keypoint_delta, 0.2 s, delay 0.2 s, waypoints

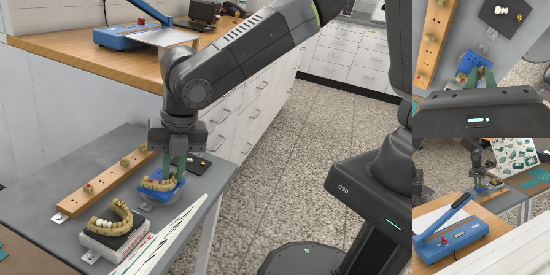R -17 379 495, 0 100 0, 98 0 18, 16. Camera 429, 7 49 87, 99 -14 0

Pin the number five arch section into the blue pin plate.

R500504501495500497507499499
